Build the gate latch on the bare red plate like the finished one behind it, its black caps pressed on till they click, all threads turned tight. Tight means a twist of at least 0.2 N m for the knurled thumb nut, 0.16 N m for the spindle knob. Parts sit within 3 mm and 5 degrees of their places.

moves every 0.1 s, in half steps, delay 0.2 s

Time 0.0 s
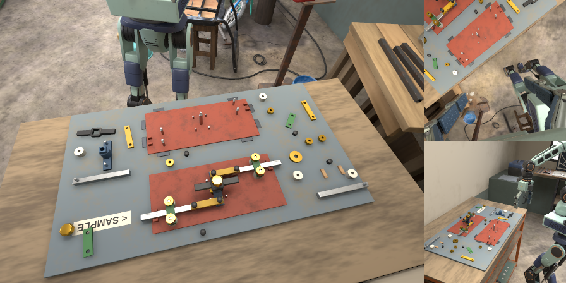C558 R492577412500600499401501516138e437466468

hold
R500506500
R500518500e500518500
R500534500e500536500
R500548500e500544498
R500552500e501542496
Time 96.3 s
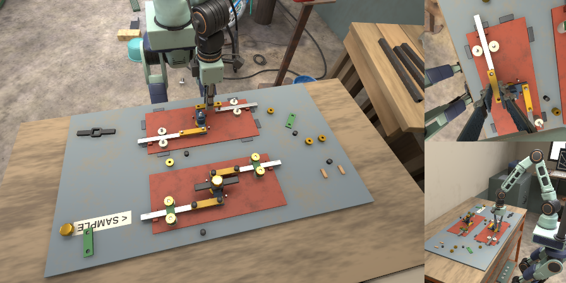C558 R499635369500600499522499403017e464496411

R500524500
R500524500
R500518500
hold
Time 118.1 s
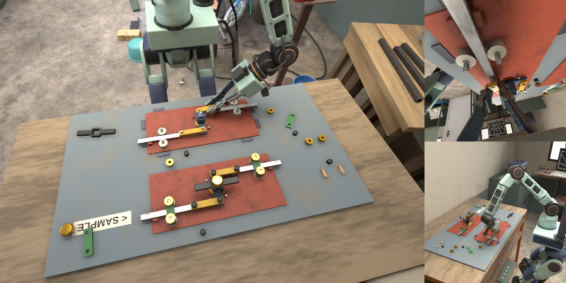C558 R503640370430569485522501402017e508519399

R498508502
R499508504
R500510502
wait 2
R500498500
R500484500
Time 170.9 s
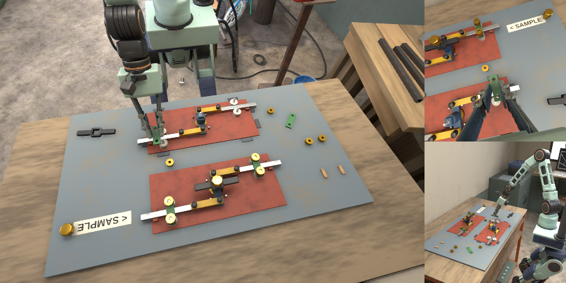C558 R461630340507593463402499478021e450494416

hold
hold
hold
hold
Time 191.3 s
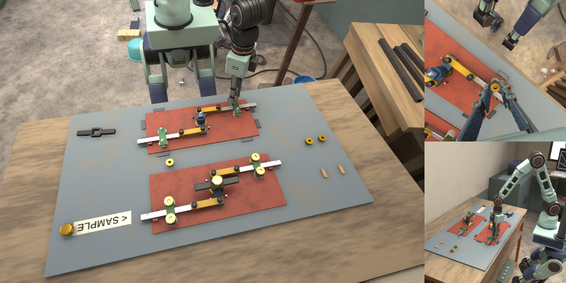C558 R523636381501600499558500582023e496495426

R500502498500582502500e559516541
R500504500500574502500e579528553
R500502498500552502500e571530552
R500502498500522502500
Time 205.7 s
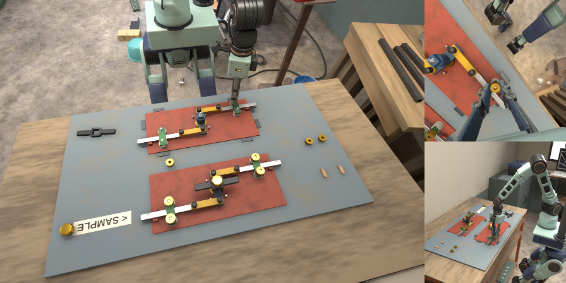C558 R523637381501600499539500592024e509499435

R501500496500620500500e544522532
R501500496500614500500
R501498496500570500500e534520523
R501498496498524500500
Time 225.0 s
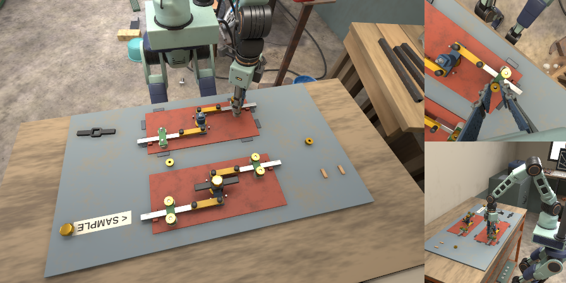C558 R525636370501600500561500579023e514503431

R502504498500616502500e556534534
R502502498500572500500e545530528
R502502498498528500500
hold
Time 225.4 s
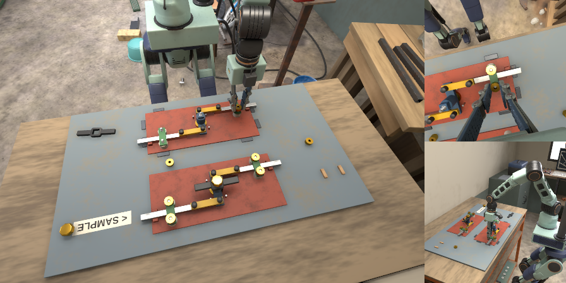C558 R525636370501600500599499517022e523509437

hold
R500502498500464500510
R500502498500424500507
R500502498500398500500
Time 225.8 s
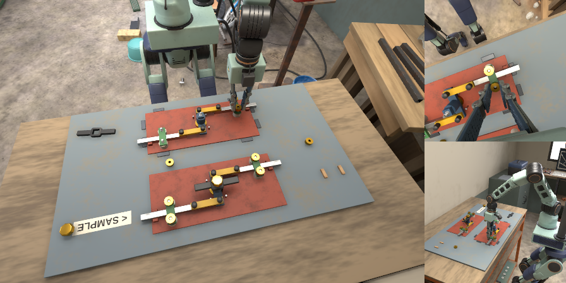C558 R525637370501600500595500531026e523509437

R500500498498386500500
R500500498498382500500
R500500500500380500500
R500500500500382500500
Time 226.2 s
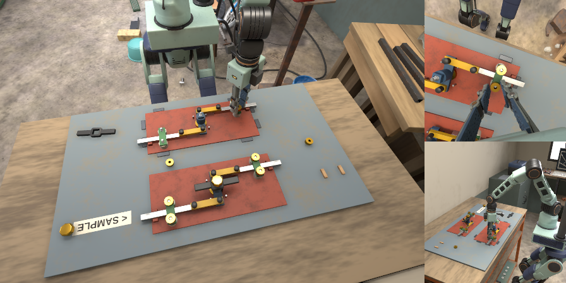C558 R525637370500600499549501587029e515504431

R500500500500380500500
R500500500500380500500
R500500498500380500500
R500498498500380500500
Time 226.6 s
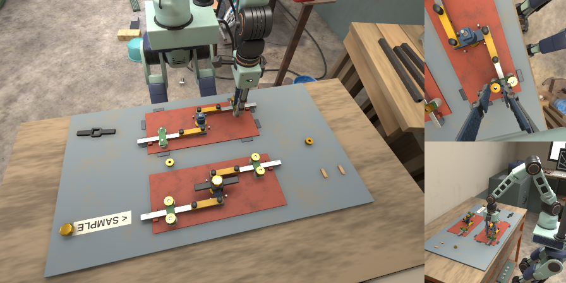C558 R525637370500600499463501593029e508501426

R500500500500380500500
R500500500500380500500
R500500500502382500500
R500500500502380500500
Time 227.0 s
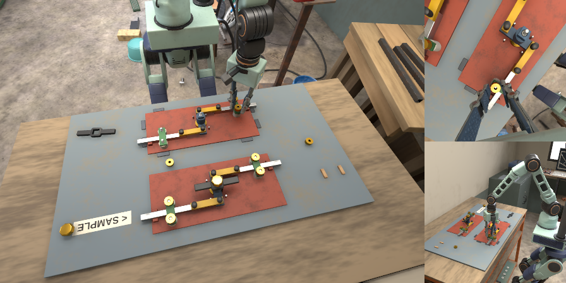C558 R525637369500600499404501529029e501499421

R500500500500382500500
R502500500500380500500
R502500502500380500500e477500483
R500502502500382500500
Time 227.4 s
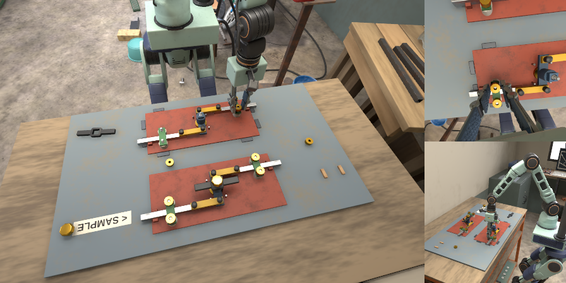C558 R526637369500600499418500443029e495499417

R500500502500382500500
R500500500502378500500
R500500500502378500500
R500500500500380500500
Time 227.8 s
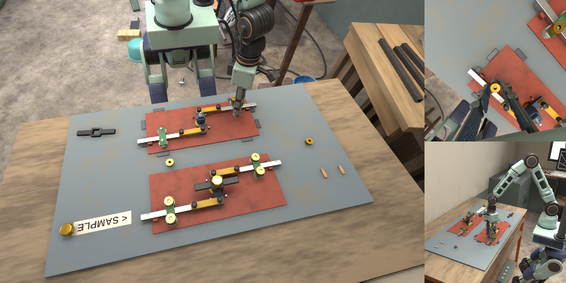C558 R526637369500600499494499400029e489499413

R500500502500380498500
R500502502500382500500
R500502500500380500500e475506481
R500500500500380500500
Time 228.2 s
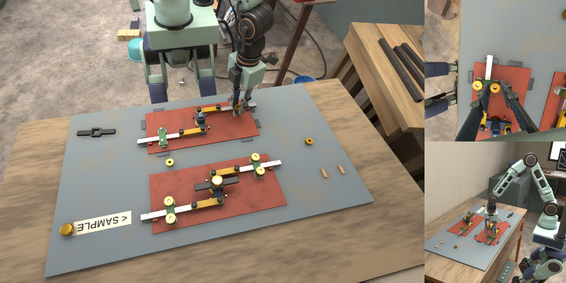C558 R526637370500600499574499433029e483500408

R498500500500382500500
R498500502502380500500
R500500502502380500500
R500500500500380498500
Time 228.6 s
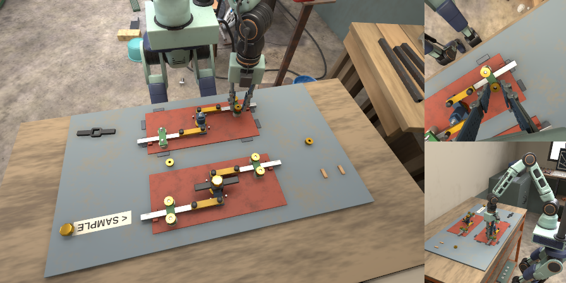C558 R525637370500600499599500516029e477502403

R500500500500388498500
R500500500500430500500
R500500498500474500500
hold
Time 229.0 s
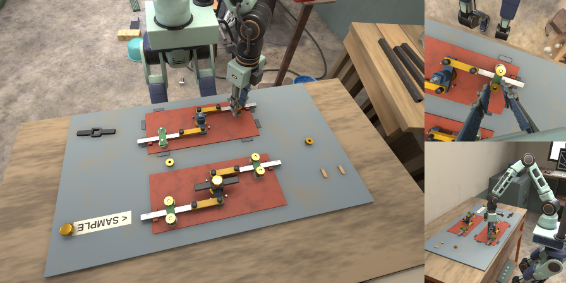C558 R525637370500600499562500579029e470504398

hold
R500502502500538500484
R500502502500576500500
R500500500500600500500
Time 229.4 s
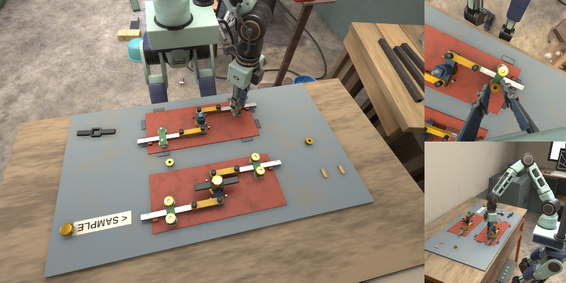C558 R525637370501600499568500574029e471504399

R502498500500612500500
R502498500500620500500
R502498500500620502500
R502498498500622502500
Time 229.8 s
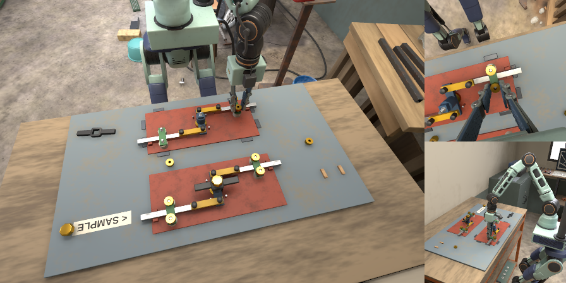C558 R525637370501600500600499502024e477501404

R502498498500620500500
R500498498500620500500
R500498498500622500500
R500498498500620502500
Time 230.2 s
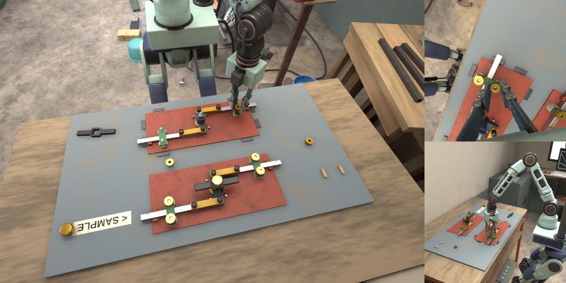C558 R526637370501600500563499423024e484500408

R500498498500620502500
R500498498500620500500
R500498498500620500500
R500498498500620500500
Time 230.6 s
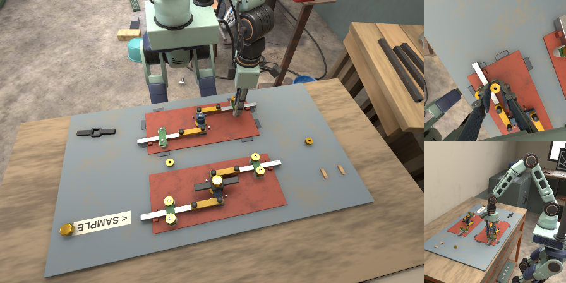C558 R526637370501600499479500402024e490499413

R500498498500620500500
R500498498500620500500
R500498498500622500500
R500498498500620500500
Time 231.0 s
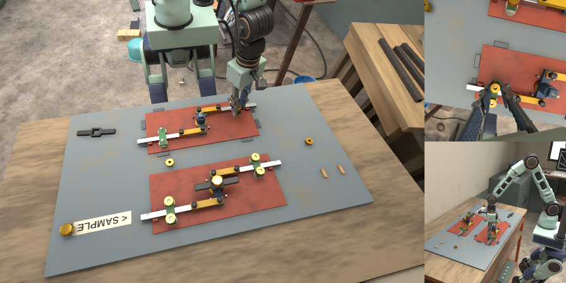C558 R526637369500600500410500456024e495499417

R500498500500620500500
R500498500500618500500
R500498500500620500500e535506528
R500498500500620502500
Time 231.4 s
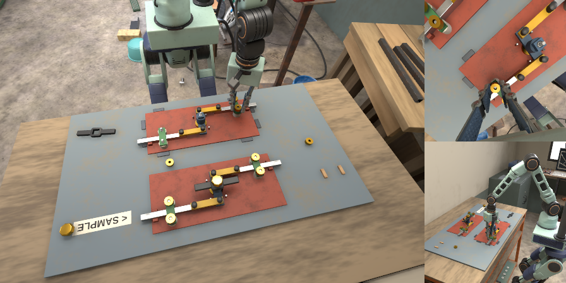C558 R525637369501600500409501543024e501500421

R500498500500622502500
R500498500500618500500
R500498498500620500500
R500498498500622500500
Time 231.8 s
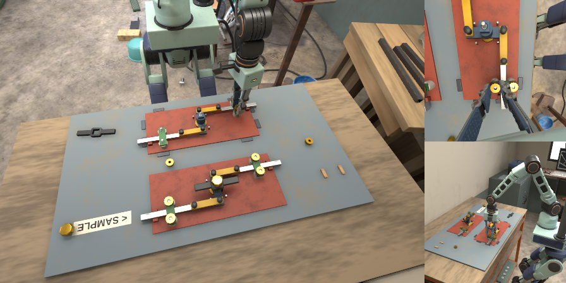C558 R525637370501600500476501597024e509502426

R502498498500622500500
R502498498500620500500
R502498498500618500500
R502498498500620500500
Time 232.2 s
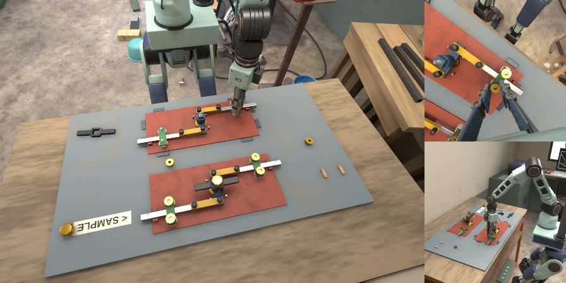C558 R525637370501600499562500579024e516505432

R502498498500612500500e545528530
R503496496500572500500
hold
R501496496500504500500
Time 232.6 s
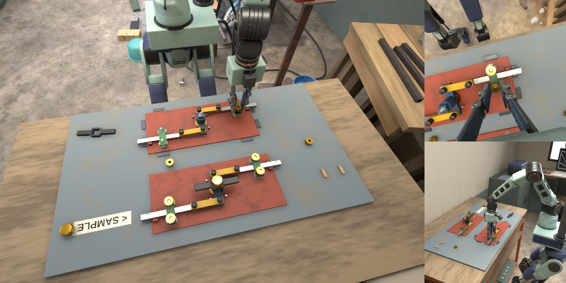C558 R525637370501600500599500516024e524509437

hold
hold
R501496496498462500510
R500496498498424500506
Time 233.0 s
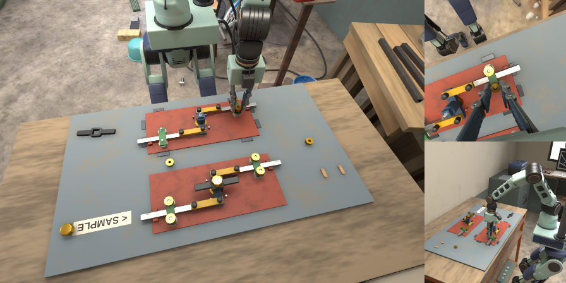C558 R525637370500600500599500513024e524510437

R498500502500398502500
R498504502500386502500
R500502500500380500500
R498500502502380500500
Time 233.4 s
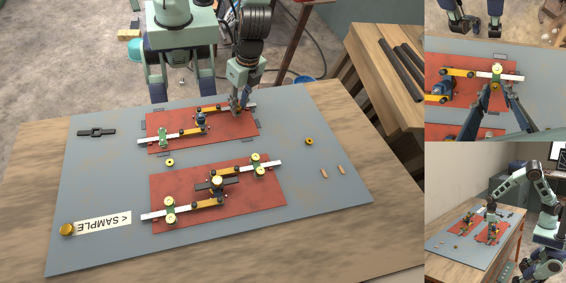C558 R526637369500600499568501573030e518505433

R498500502502380500500
R500500500500378500500
R500500500500378500500
R500500500500380500500
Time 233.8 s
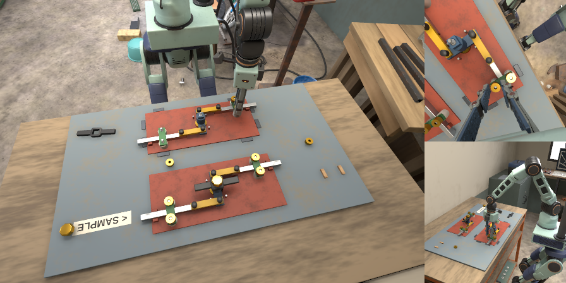C558 R525637369500600499485501599030e510502427

R500500498500380500500e473492480
R500500500500380500500
R500500500500382500500
R500500500502380500500
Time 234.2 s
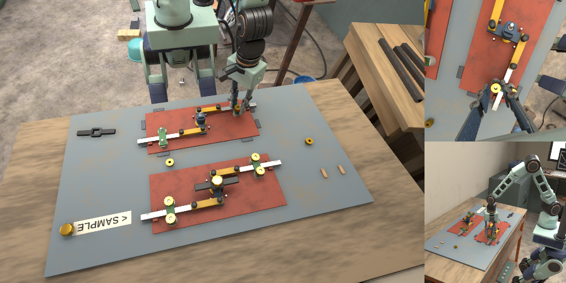C558 R525637369500600499408501540030e504500423

R500500500502380500500
R502500500500382500500
R500500502500380498500
R500500502500380500500
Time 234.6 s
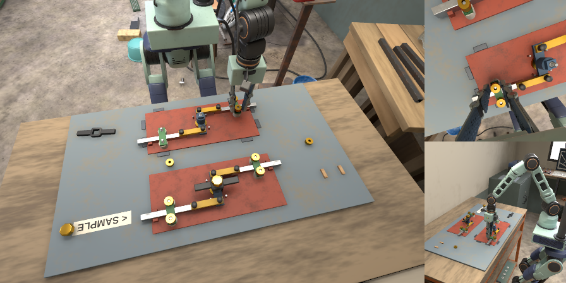C558 R526637369500600499412500452030e497499418

R500500500500380500500
R502500500500380500500
R500500500500382500500
R500500502502382500500e477502483
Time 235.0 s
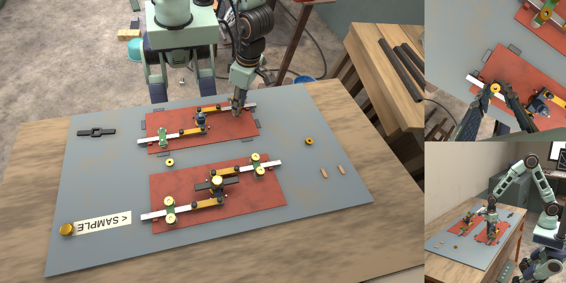C558 R526637369500600499472499404030e491499413

R500500502502380500500
R500500500500380500500
R500500500500380500500
R500500502500380500500
